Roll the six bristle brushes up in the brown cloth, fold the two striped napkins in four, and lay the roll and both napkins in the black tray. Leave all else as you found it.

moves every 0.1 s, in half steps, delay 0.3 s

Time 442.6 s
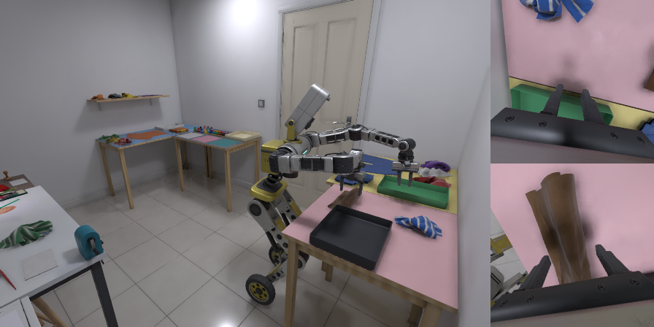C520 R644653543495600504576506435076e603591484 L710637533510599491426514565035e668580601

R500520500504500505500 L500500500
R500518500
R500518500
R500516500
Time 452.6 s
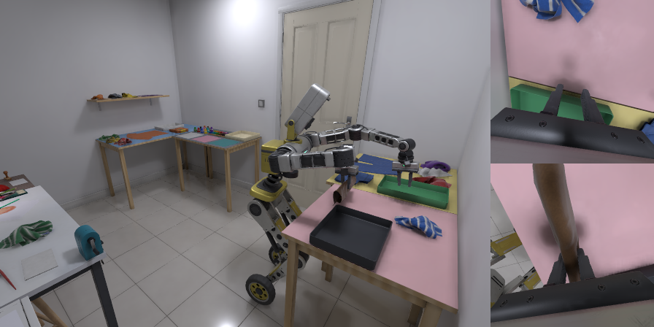C520 R639648550507600494575491435021e604581489 L710638533510599491426514565035e668580601

R488514509496500495500
R490514510496500495500
R488514509496500495500
R491512508496500495500
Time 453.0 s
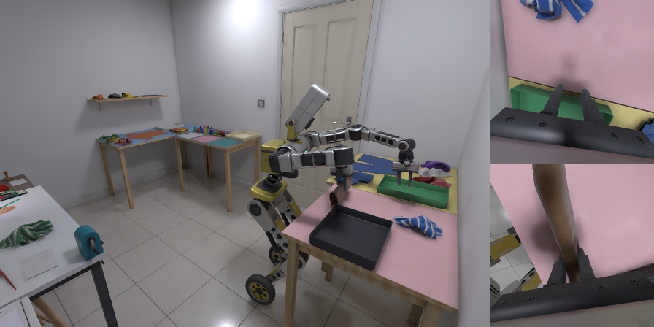C520 R636651552512599490575484436021e606581491 L710638533510599491426514565035e668580601

R488514509497500496500
R487516511496500495500
R487518511496500495500
R487520511496500495500
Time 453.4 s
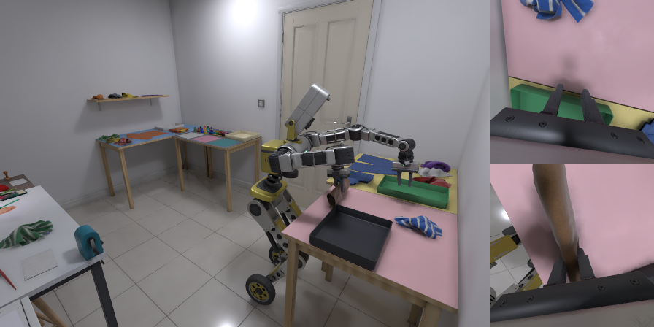C520 R633654554516598487574479436021e607581494 L710638533510599491426514565035e668580601

R488522509496500495500
R490522510
R488524509
R493518505500500500497
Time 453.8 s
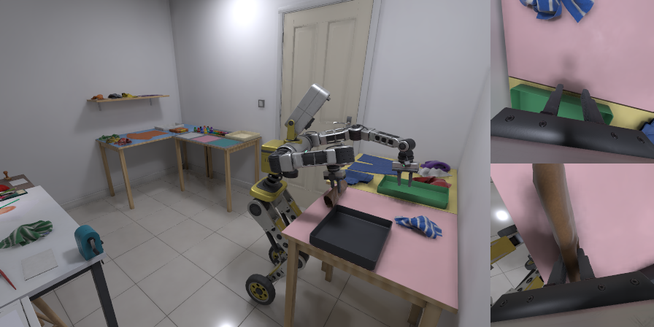C520 R630659557519597484573475437021e609582499 L710638533510599491426514565035e668580601

hold
hold
hold
hold
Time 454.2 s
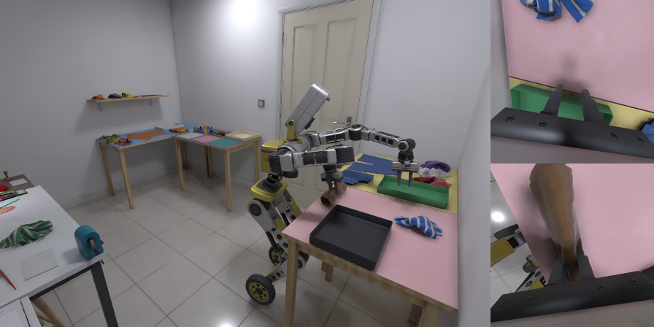C520 R629661558522596482573472437020e610583500 L710638533510599491426514565035e668580601

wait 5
R497510498
R497508498503500504505
R498504499
R497502501501500503514
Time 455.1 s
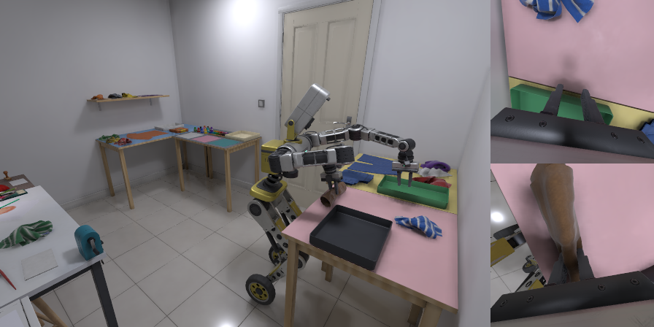C520 R629661558522596482573472437020e610583500 L710638533510599491426514565035e668580601

R500498500
R500496500500500500507
R501494498
R501494498500500500508
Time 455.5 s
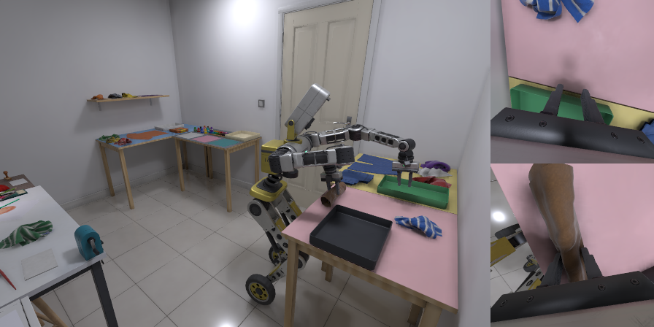C520 R629661558521596483573473437036e610583500 L710638533510599491426514565035e668580601

R501494498
R503496499500500500507
R503496499
R503496499
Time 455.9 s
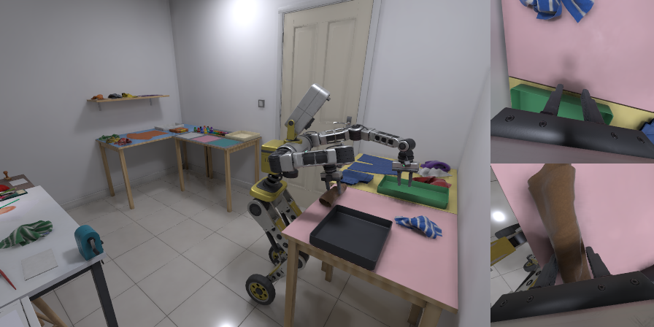C520 R629660558521596483573473437051e609582500 L710638533510599491426514565035e668580601

R501498498
hold
hold
hold
